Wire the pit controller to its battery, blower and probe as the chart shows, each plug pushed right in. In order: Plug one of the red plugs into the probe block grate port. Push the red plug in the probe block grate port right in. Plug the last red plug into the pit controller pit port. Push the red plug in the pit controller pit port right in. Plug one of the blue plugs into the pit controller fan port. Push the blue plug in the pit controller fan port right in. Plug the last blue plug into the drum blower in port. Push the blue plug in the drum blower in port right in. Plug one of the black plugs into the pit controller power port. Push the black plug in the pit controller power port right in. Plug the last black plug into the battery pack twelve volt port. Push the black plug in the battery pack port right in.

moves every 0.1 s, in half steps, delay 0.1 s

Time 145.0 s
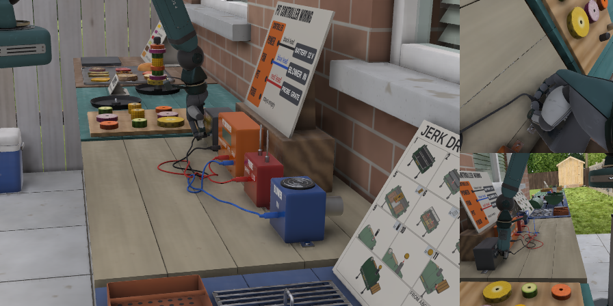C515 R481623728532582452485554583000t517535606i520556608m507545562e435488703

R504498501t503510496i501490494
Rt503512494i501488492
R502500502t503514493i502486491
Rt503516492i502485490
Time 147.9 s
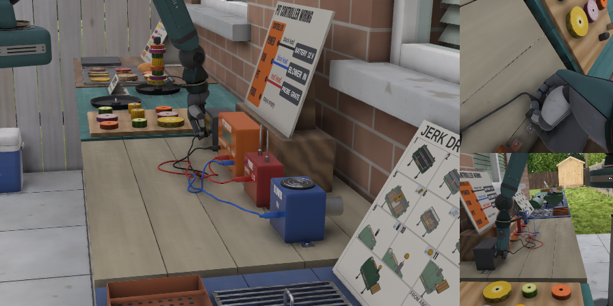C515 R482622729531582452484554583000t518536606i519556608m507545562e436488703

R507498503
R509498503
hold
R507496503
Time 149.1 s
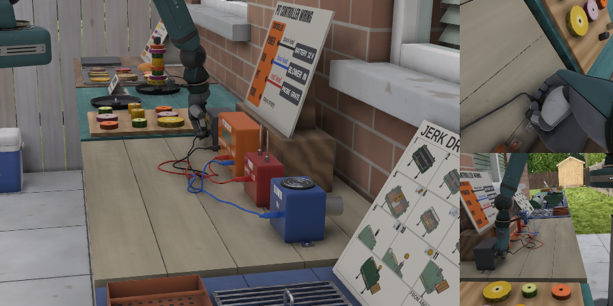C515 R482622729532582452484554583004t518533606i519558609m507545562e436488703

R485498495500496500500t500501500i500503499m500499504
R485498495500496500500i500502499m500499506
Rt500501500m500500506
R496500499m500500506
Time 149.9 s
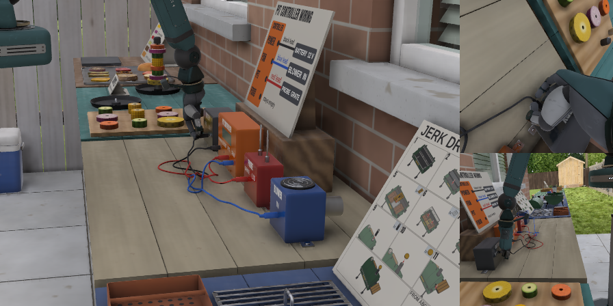C515 R479622728533582453482555582005t518533606i519562608m507544573e435486703

R504504497i500495500
Ri501495500
R504500499t500499499i501497498
R504500501t501507495i502491494m500500498
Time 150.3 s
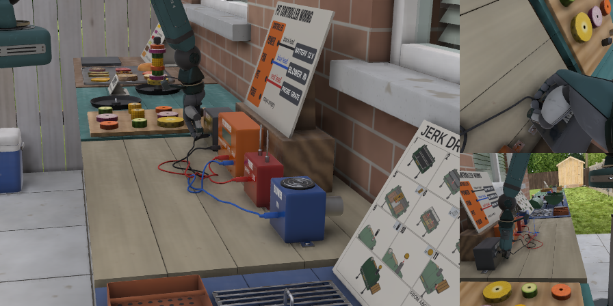C515 R479623727534582453481555582000t518537606i519557608m507543574e435487703

R506500501t502514490i503485489m500500497
R509498503t502516490i503484489m500500497
R513496504t502518490i503483489m500500497
R515494505m500500497
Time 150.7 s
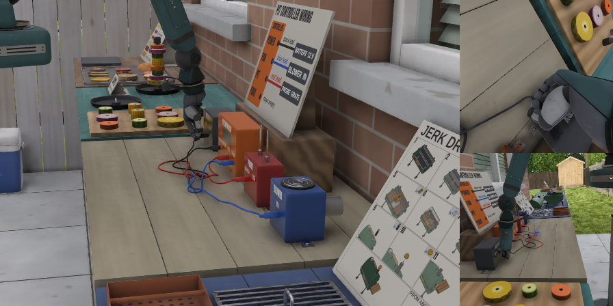C515 R479623727533582453481555581000t518538604i519554606m507543572e435487703

R519494507m500500497
R522494508t502517490i504482488m500500497
R524492510
Rm500500497
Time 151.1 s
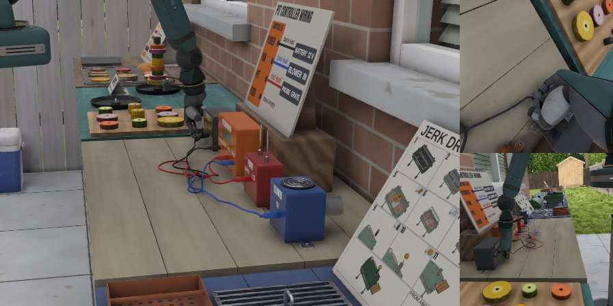C515 R480623727533581452481555581000t518539605i519554607m507543568e436488703

hold
R522492512t502518489m500500497
R522492512502502498500
hold
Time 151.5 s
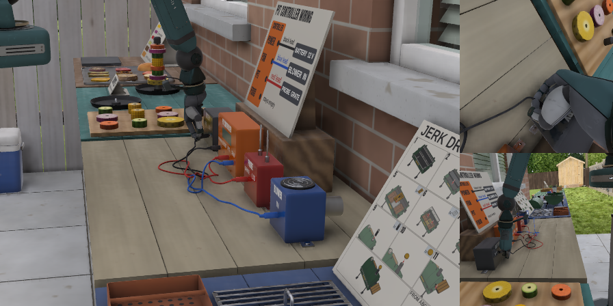C515 R480623727533581452480555581000t518539605i519554607m507543564e436488703

R523490514m500501499
hold
R525488516
R525488518
hold
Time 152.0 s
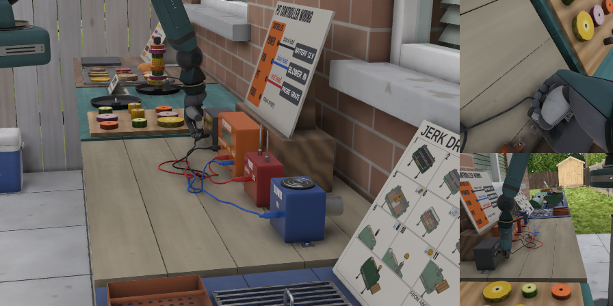C515 R480623727533581452480556581000t518539605i519553607m507544563e436488703

hold
hold
hold
R511496506502500500500t502516490i504484489
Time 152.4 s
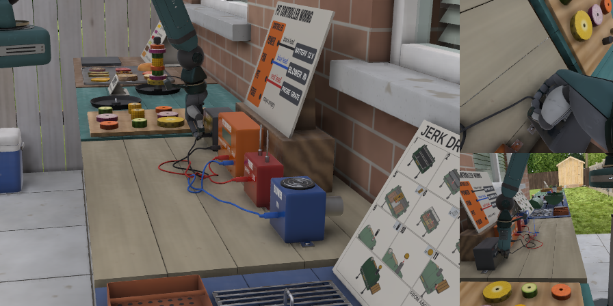C515 R481622728533581452481555581000t518539605i519554607m507544563e436488703

R502500502500500500500t500508496i501493495m500500505
R502500500t500497501i500504499m500499509
R500500500500500500500t499493502i499508500m500499506
R498498500t500492503i499508501
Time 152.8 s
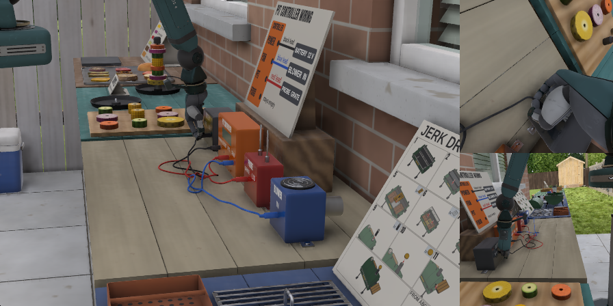C515 R480623727533581452480555581000t518539605i519555607m507544567e436488703

R496498501500498500500t500494502i499506501m499500502
R492498501t500499500i500502500
R492498501m500500504
R496498501i500499500m500500502
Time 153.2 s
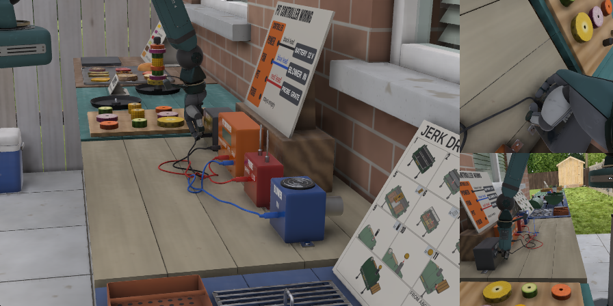C515 R480622728533581452480555581007t518531607i518563608m506543572e435487703

Rm500501502
hold
hold
Rt500504500i501495500
hold
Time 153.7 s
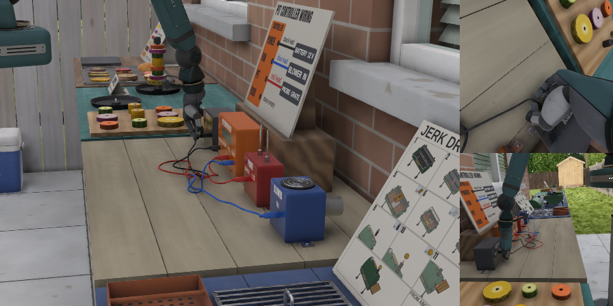C515 R479622728533581452480555581006t518532606i518562608m506544574e435487704

R502500500t500504500i501495500
Ri500495500
R502500500i500495500
R504500499t500497500i500495500
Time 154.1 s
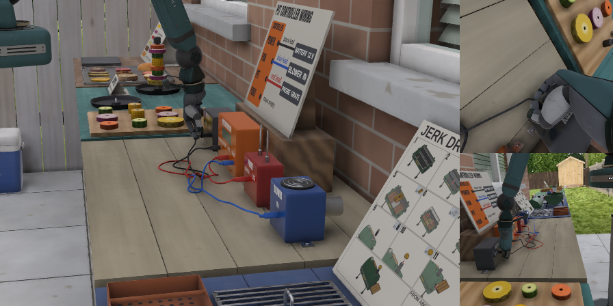C515 R479622728533581452480555581000t518537607i519555608m506544574e435487704

R508500501t500502498i501496498m500500499
R510500500t501511494i502489493m500500497
R512500500t502519489i504484488
R514498502502500498500t502519488i503482486m500500497
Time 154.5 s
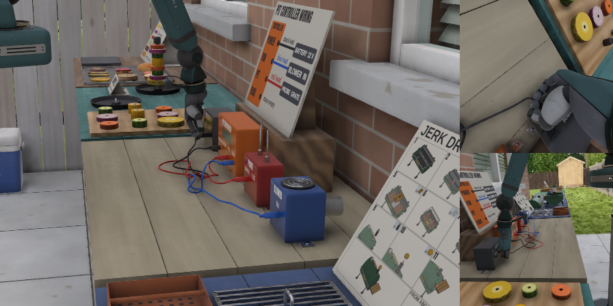C515 R480622728533581452479556581000t518537605i520553608m506544572e435488703

R517496503i503482487m500500497
R519496505t502518489m500500497
Rm500500497
R517496507m500500497
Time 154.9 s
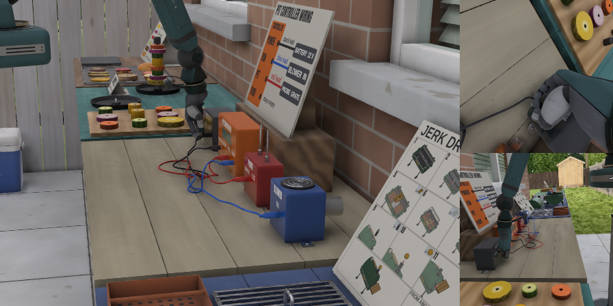C515 R481622727533581452480556581000t519539605i519553607m506544569e436488703

hold
Rm500500497
hold
R518494509m500500497
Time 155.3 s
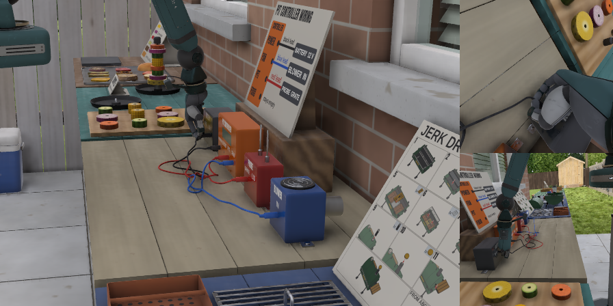C515 R481622727533581452479556580000t519539605i519553607m506544565e436488703

hold
R520494511
R520492513
hold
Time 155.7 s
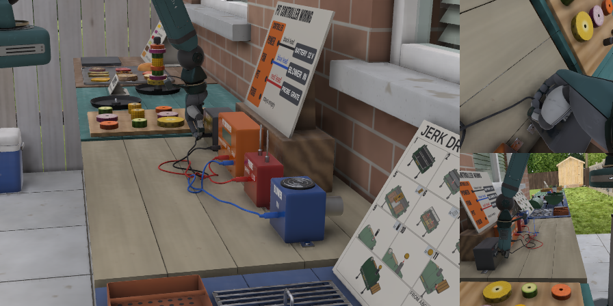C515 R481622727533581452479556580000t519539605i519553608m506544563e436488703

hold
hold
R511496504500500500500t501516491i503484489m500501500
R502498500t500508496i501493495m500500504
R500500500t499497501i499504499m500501508
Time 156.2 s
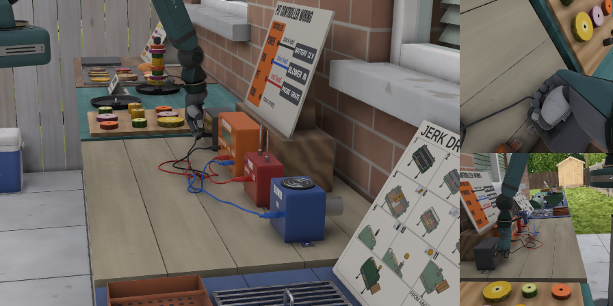C515 R480622727533581452479556580000t519539605i519553608m506544563e435488703

Rt499494501i499508500m500499507
R498500500t499493502i499508500
R494500501i499507501m500500502
R492498501i500502500m500500502
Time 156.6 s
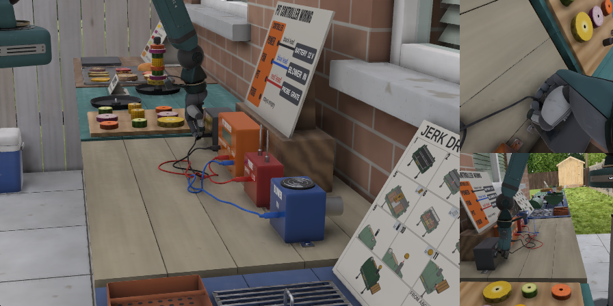C515 R480622727533581452479556581003t518534606i518560607m506544571e435487703

R492498501t501500500m500500502
Rt500501500m500500502
Ri500499500m500500502
hold
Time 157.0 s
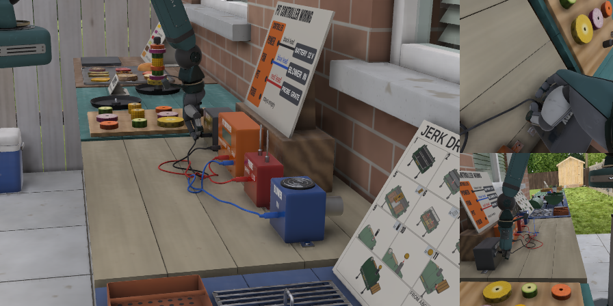C515 R479622728533581452479556581006t518532607i518562608m506544573e435487704

hold
R502500498502500498500t500504499i500495500
R503502495
Rt500503500i500495500
R502500500t500502500i501495500
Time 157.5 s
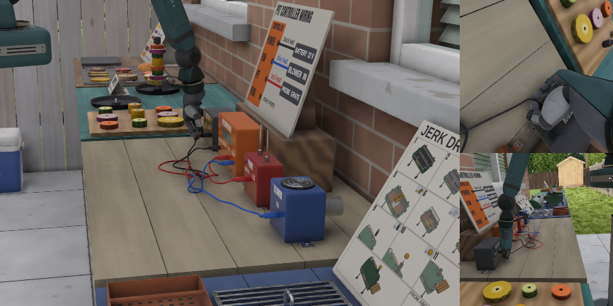C515 R479622727534581453480555581001t517535606i518559608m506544574e435487703

R502500502i501495500
R504500501t500497500i501495500
R508500501t501502498i501496497
R513498502t501511494i502489493m500500497
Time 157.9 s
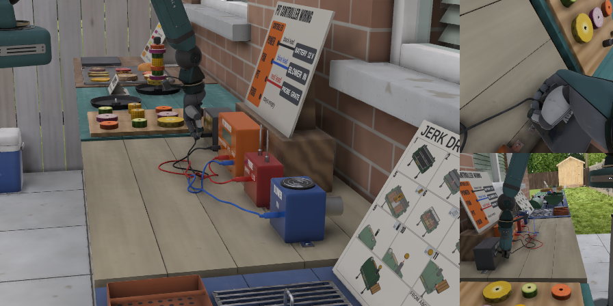C515 R480622727534581453480555581000t518536606i519554609m506544574e435487703

R513498504t502519489i503484488
R515496504500500500500t502519488i504483488m500500497
R517496505t502518489m500500497
R521496506m500500497
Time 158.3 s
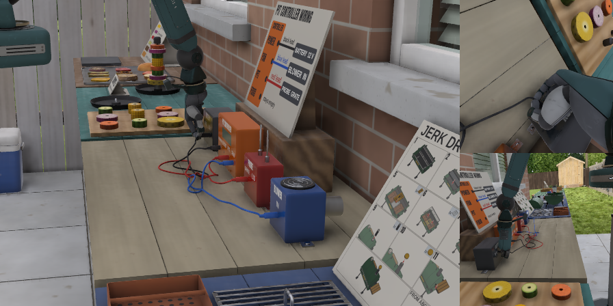C515 R480622727534581452479556581000t519538605i519553607m506544571e436488703

Rm500500497
Rm500500497
hold
Rm500500497
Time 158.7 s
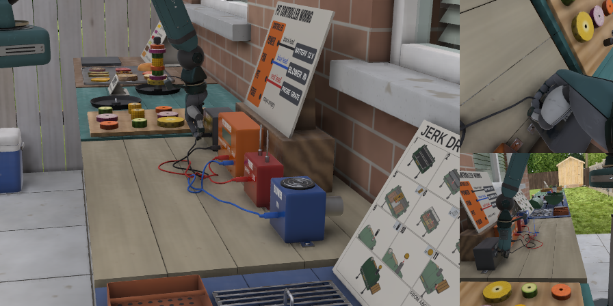C515 R481622727534581452479556580000t519539604i519553607m507544568e436488703

hold
R520494509m500500497
R520494511
R522492512
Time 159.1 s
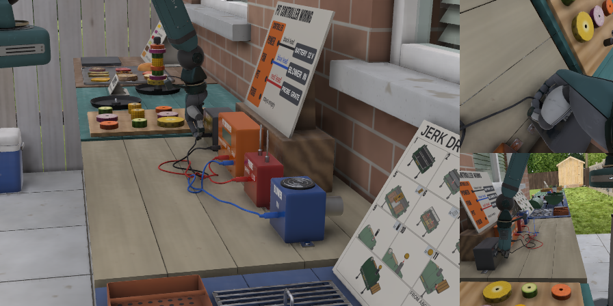C515 R481622727534581452479556580000t519539604i519553607m507544564e436488703

R522492512m500501499
hold
hold
R518494509i504483489
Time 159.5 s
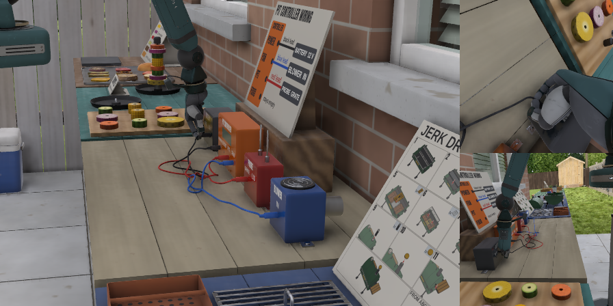C515 R481622728533581452479556580000t519539604i519553607m507545563e436488703

R511496506500500500500t500511494i502490493m500500502
R507498503500500500500t499499500i500503499m500499507
R502500500t498492501i498512501
R500500498t498489502i498513501m500498508
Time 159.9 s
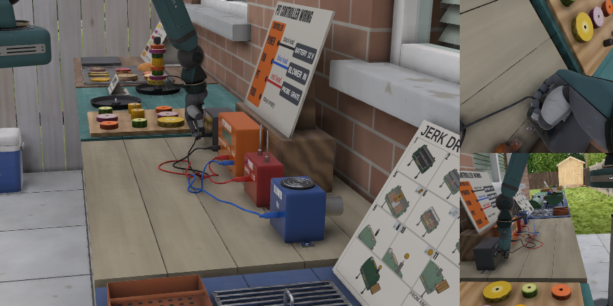C515 R481622728534581453479556580000t519538605i519555606m507544567e435488703

R496498501t499489502i498512501m499500506
R489492504t500495501i499504500
R481482505500496500500m500501502
R464466500500494500500
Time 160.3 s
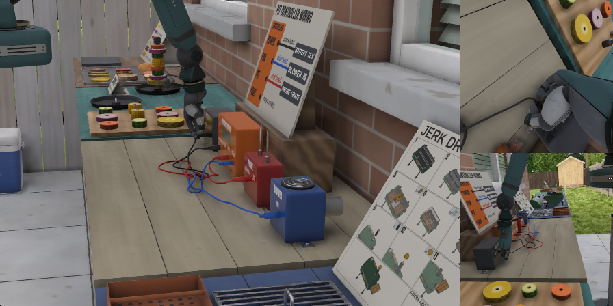C515 R479621728534581453479556580014t517527606i517568607m506543574e435487703

R449450497500494500500i500499500
R442434504500492500500
R442426516500488500500
R447424532498486502500
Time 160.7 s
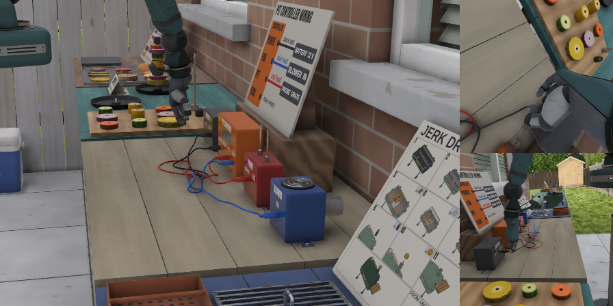C515 R468609729537581455474555579013t517527606i517567607m506544574e429475704

R454426540498486502500
R464436539498488500500
R473450531500492500500
R481468522500494500500
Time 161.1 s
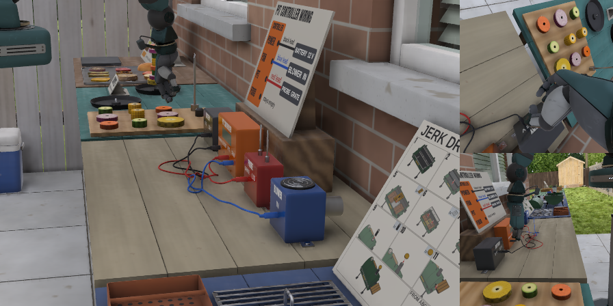C515 R460595737541581459466556576013t517527606i517567607m506544574e418462704

R490482514
R495490507
hold
R498498500
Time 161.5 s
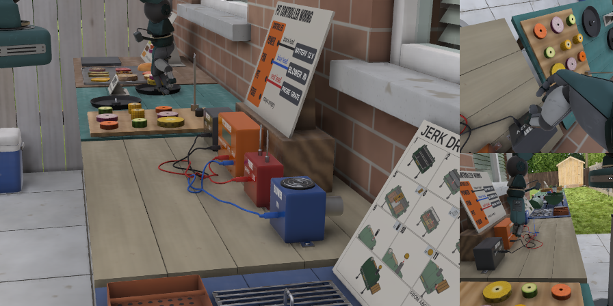C515 R457591739542581460465555575013t517527606i517567607m506544574e415459704

hold
hold
hold
hold
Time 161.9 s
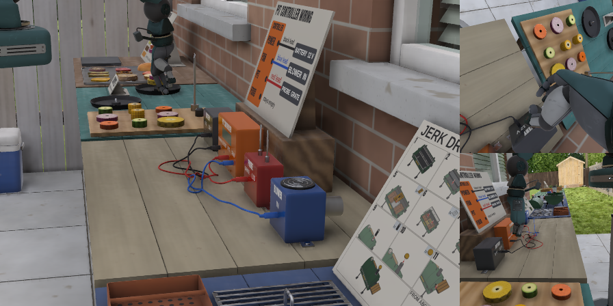C515 R457591739542581460465555575013t517527606i517567607m506544574e415459704

hold
hold
hold
hold
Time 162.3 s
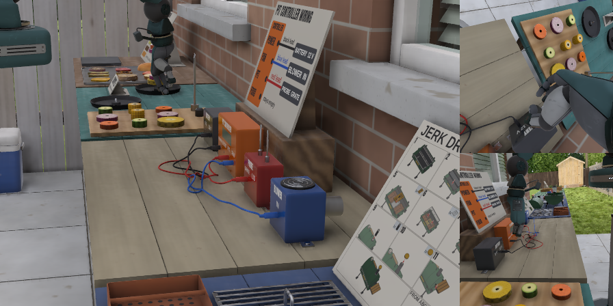C515 R457591739542581460465555575013t517527606i517567607m506544574e415459704

done
